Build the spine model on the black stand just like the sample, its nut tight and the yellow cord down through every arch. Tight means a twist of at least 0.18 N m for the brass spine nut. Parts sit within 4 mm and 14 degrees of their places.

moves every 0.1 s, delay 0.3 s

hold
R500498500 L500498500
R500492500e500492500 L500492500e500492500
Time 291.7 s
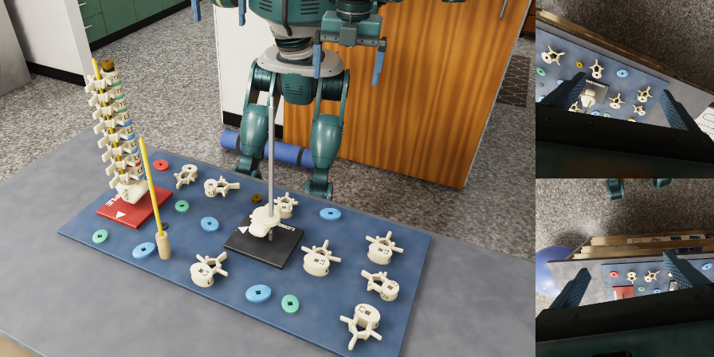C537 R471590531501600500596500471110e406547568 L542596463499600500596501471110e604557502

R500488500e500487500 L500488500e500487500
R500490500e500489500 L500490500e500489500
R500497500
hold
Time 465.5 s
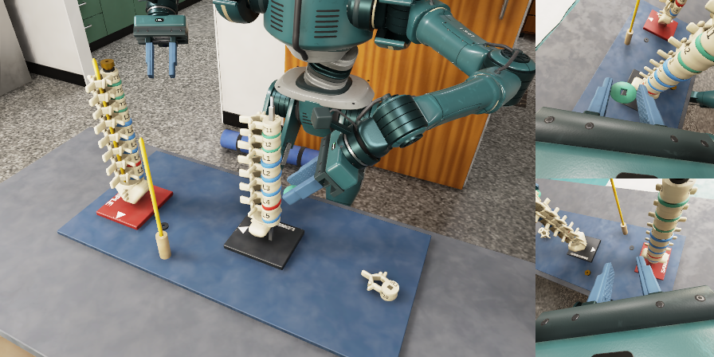C537 R444600472503569428400500496035e404568576 L510609397430570516523501597038e607580434

L498452524501510500500
L498458521500508500500
L498468516500506500500
L499482509501504501500
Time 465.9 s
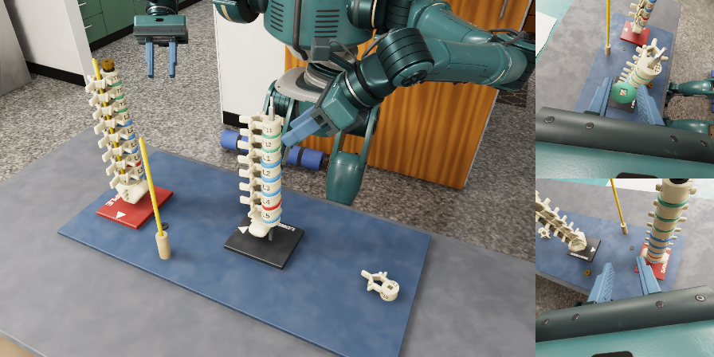C537 R444599472503569428400500496035e404568576 L511587408434570527537500593038e605572433

hold
L500500500500500500500
hold
hold
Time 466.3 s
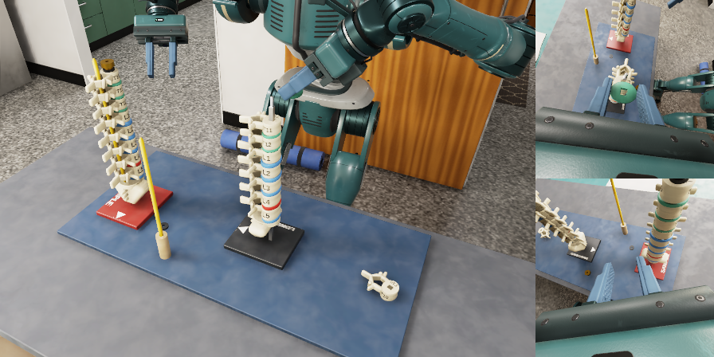C537 R444599472503569428400500496035e404568576 L510576414436569532545500589038e603569432

L489502505
L479503511e491497498
L479505511
L486505508
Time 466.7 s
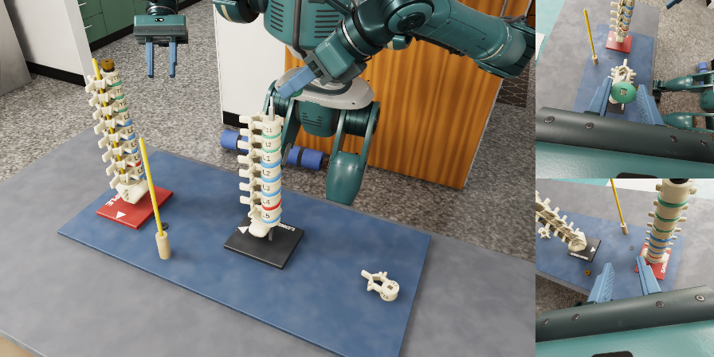C537 R444599472503569428400500496035e404568576 L510576414436570532545500590038e602568432

L494507503
L498509501
L500512500
L500513500
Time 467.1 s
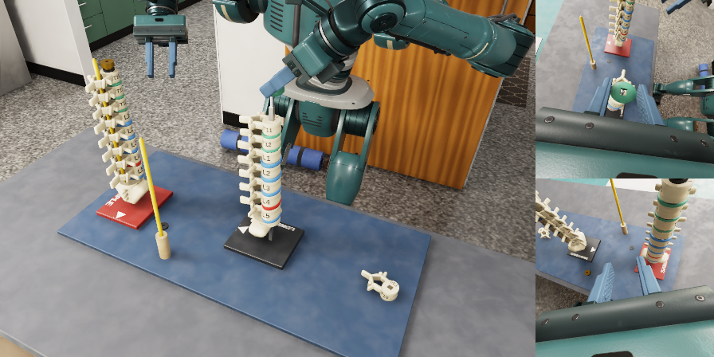C537 R444599472503569428400500496035e404568576 L502578418436570532545500589038e599568431

L500512500
L500512500
L500513500
L500513500
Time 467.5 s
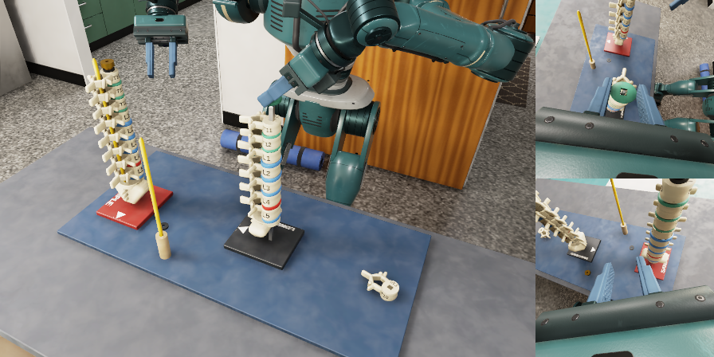C537 R444599472503569428400500496035e404568576 L502583418436570532545500589038e600571431

L500512500
L500511500
L500507500
hold
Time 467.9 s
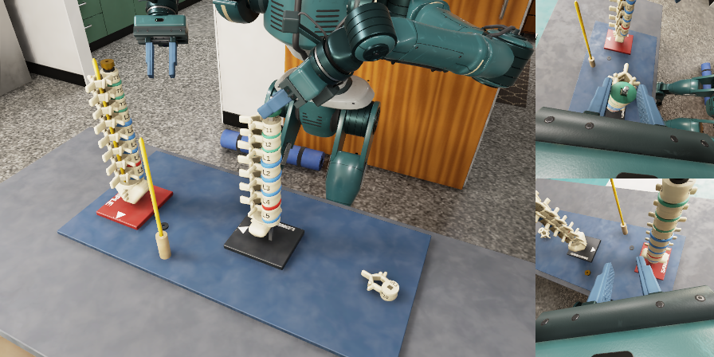C537 R444599472503569428400500496035e404568576 L502588418436570532545500590038e601573432

hold
L500501500500500500510
L500501500500500500509
hold
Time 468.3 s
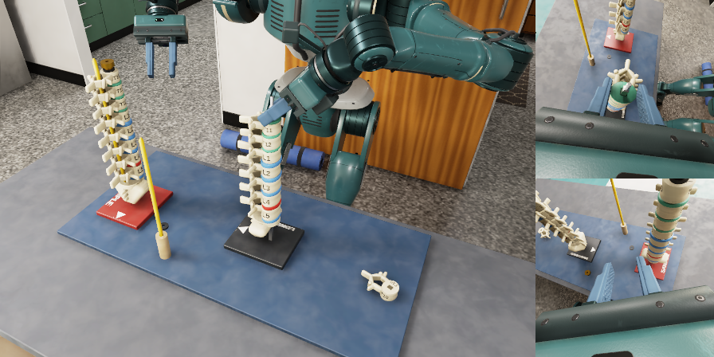C537 R444599472503569428400500496035e404568576 L502591418436570532545500590038e601574432

hold
L505494497
L514484492
L523479488500499500500
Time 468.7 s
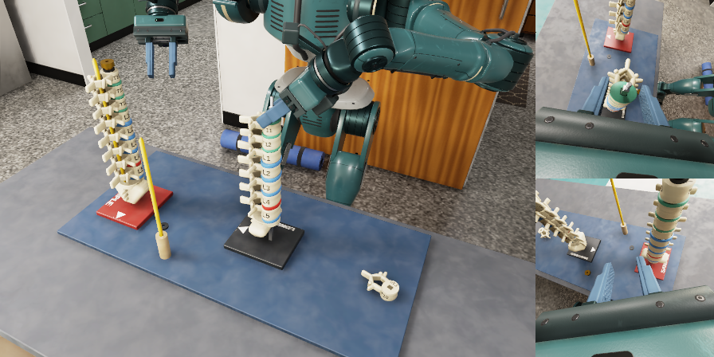C537 R444599472503569428400500496035e404568576 L502591418436570532545500590047e601574432

L527482485500497500500
L527498484500493500493
L524520484500487500500
L522536484500483500500
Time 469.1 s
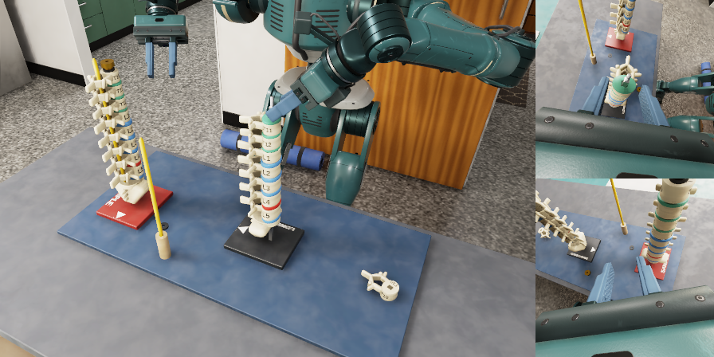C537 R444599472503569428400500496035e404568576 L509585414435570531543500590047e606572433

L522540484500482500500e531509515
L522539484500482500500
L523539484500482500500
L523540484500482500500
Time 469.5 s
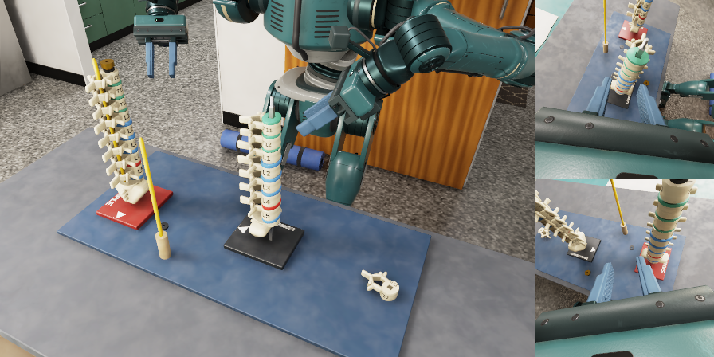C537 R444599472503569428400500496035e404568576 L519594407430569517524500597040e619576439

L523540483500482500500
L523539484500482500500
L523539484500482500500
L523539484500482500500
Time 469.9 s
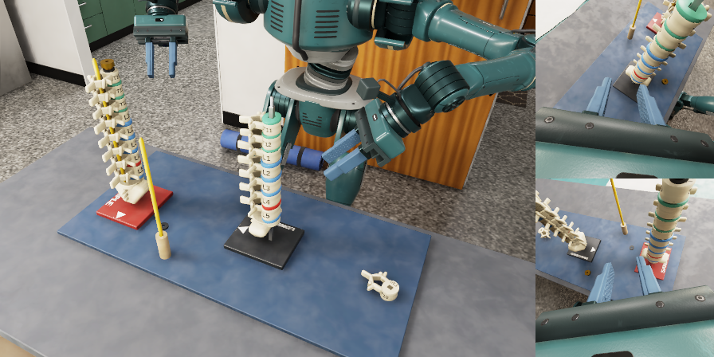C537 R444599472503569428400500496035e404568576 L529612400428569498497500600040e629580446

L524540484500482499500
L524540484499483499500
L524539484499483500500
L524539484500482500500
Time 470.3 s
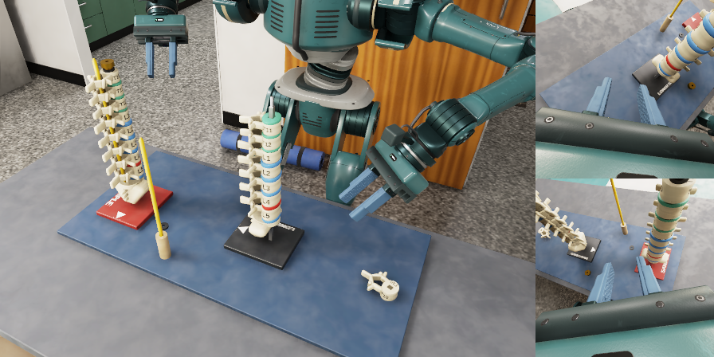C537 R444599472503569428400500496035e404568576 L539629392431569479470500595040e635582451

L524539484500482500500
L522536486500483500500
L519530489500486500500e498504499
L512519492500491500500
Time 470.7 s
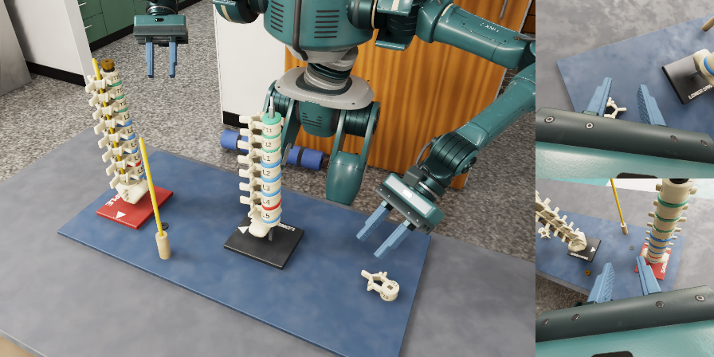C537 R444599472503569428400500496035e404568576 L549646385440569461446500584040e636585453

L505508496500496500500
hold
hold
L500499500
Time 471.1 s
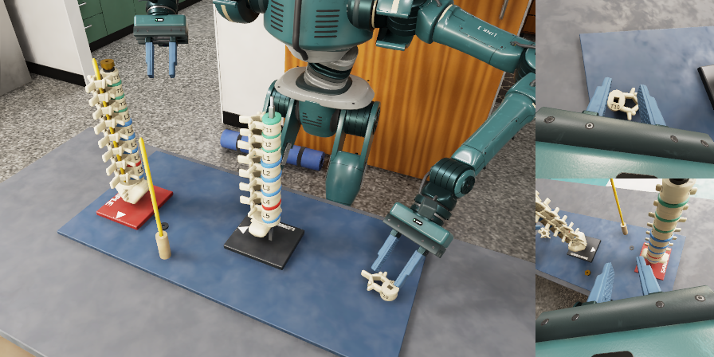C537 R444599472503569428400500496035e404568576 L556657381447569451433500574040e635586452

hold
L501501500
L504510501
L508519502
L506520502
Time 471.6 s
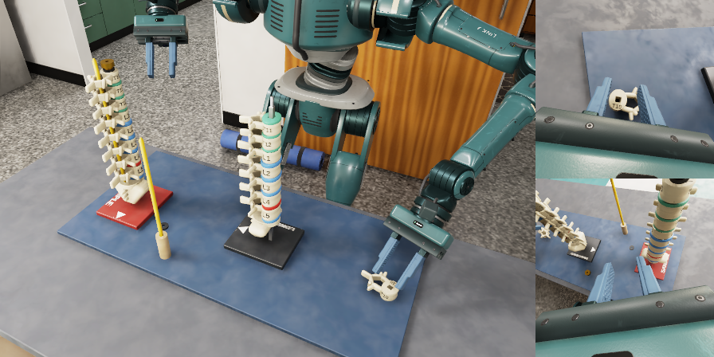C537 R444599472503569428400500496035e404568576 L556658381447569451432500573040e635587452

L502514501
L500507500
L500502500
hold
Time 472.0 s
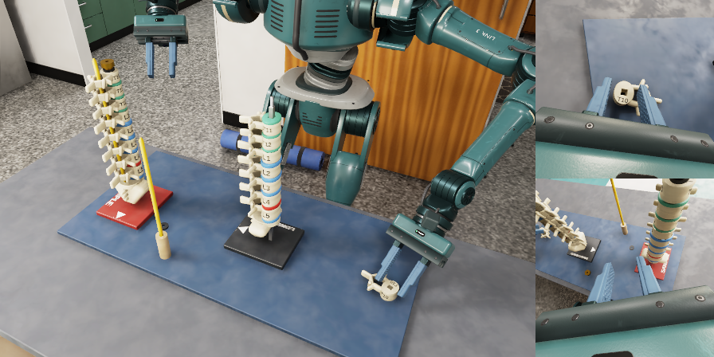C537 R444599472503569428400500496035e404568576 L559664381447569451432500573040e635589452

hold
L500500500500500500481
hold
hold
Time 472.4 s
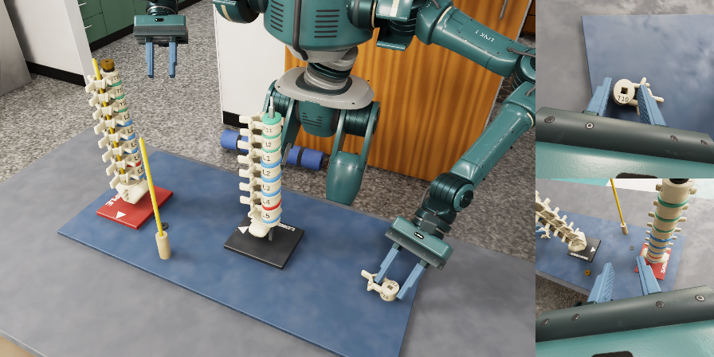C537 R444599472503569428400500496035e404568576 L559665381447569451432500573040e635589452

hold
L500498500
L500485500
L498470500
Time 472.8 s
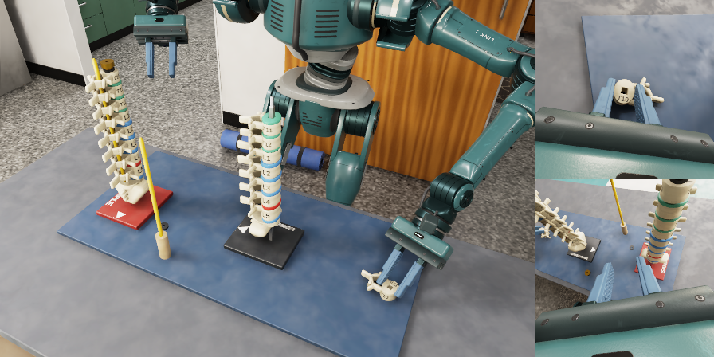C537 R444599472503569428400500496035e404568576 L559665381447569451432500573029e635589452

L489461507500499500500
L480457514500498500500
L477456518500497500500
L477456521500497500500
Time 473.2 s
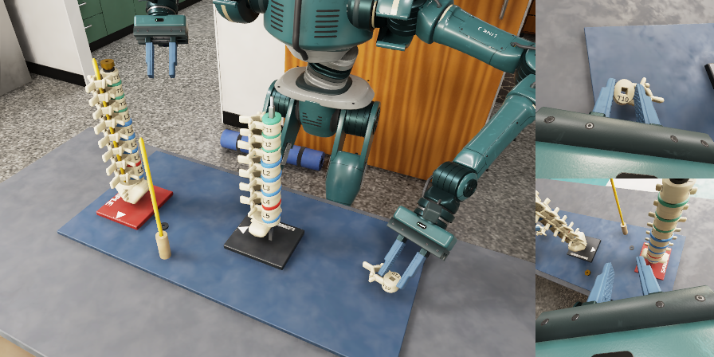C537 R444599472503569428400500496035e404568576 L557655382448570451431500573029e637586454

L479456523500497500500
L480457524500497500500
L480456526500497500500e498490496
L481456526500496500500
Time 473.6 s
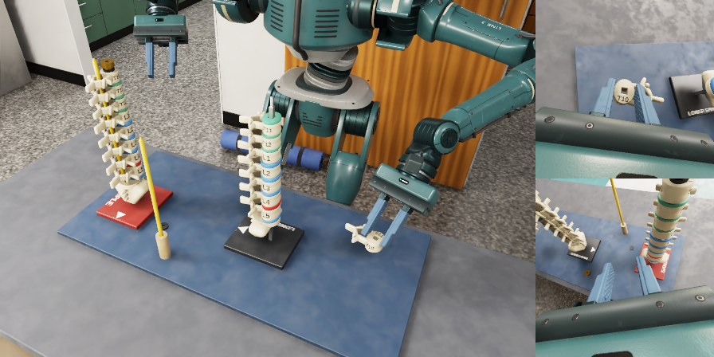C537 R444599472503569428400500496035e404568576 L548638390450570448428500570029e639583455

L482457526500496500500
L482458527500496500500
L481458526500496500500
L479459526501495500500
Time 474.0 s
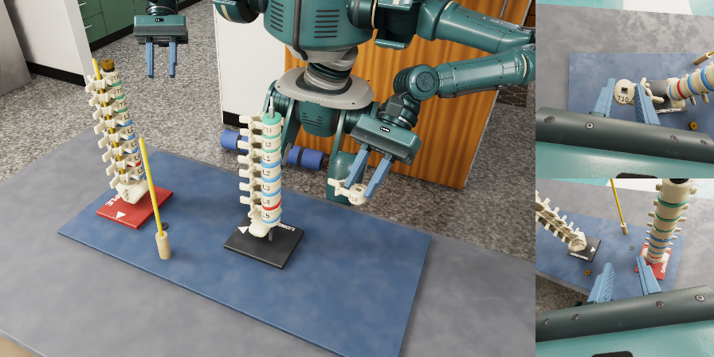C537 R444600472503569428400500496035e404568576 L540619402453570446425500566029e638580454

L477459526501495500500
Re500500500 L475460525500494500500e461484473
L471462523500494500500e453480472
L468463521500493500500e446477474
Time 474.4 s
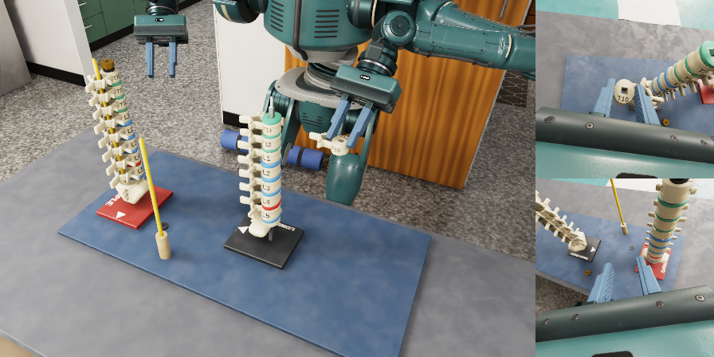C537 R444599472503569428400500496035e404568576 L530598415457570442420500560029e627576444

L464466517500493500500e440475479
L461469514500493500500e440474485
L464475510500494500500
L471482507500495500500e462479498
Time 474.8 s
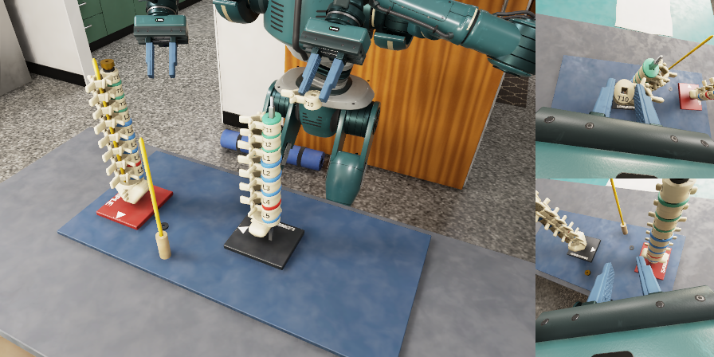C537 R444600472503569428400500496035e404568576 L517582424463570438414500551029e604566433

L484491503e482485501
hold
L500500500
hold
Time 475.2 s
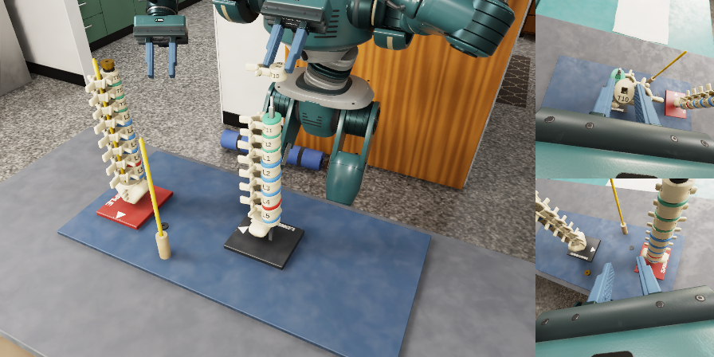C537 R444600472503569428400500496035e404568576 L505574427468570436411500545029e588558431

L499500498
L498501487
L497502476
L497503472
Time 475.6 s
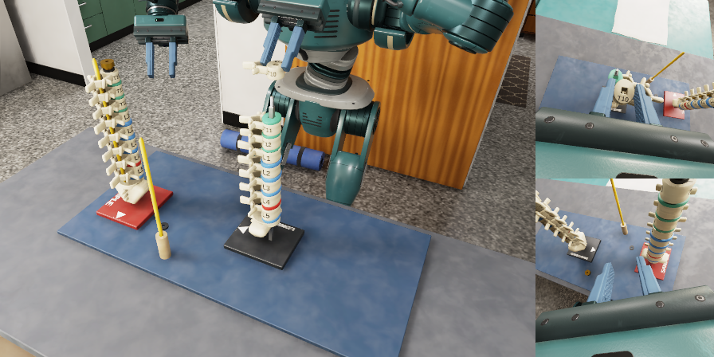C537 R444599472503569428400500496035e404568576 L504574427468570436411500545029e587557431

L497503476
L498505485
L499507495499500500500
L500510500
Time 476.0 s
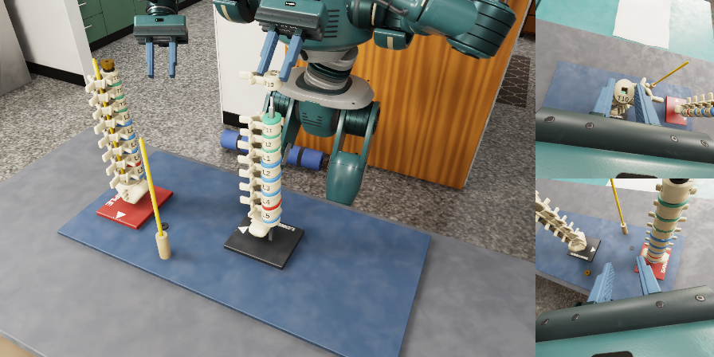C537 R444599472503569428400500496035e404568576 L503575417468570436411500545029e589560431

L500511500
L500512500
L500512500
L500512500
